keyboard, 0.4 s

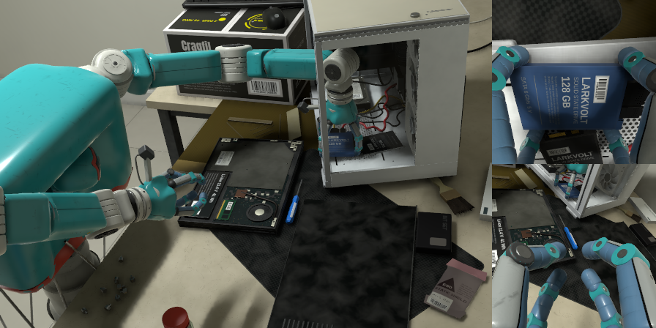R -196 720 915, 66 37 66, 50 45 -74, 26, tips 0 -19 123, 20 0 123, 0 20 123, -20 0 123. L 113 890 1253, -5 100 0, -66 -4 75, 99, tips 0 58 123, 59 0 123, 0 -54 123, -54 0 123. Camera 936, -8 59 80, 99 14 0

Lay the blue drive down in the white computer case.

L> z17 thumb 0 10 0 index 13 -1 0 middle 0 -13 0 ring -14 -1 0
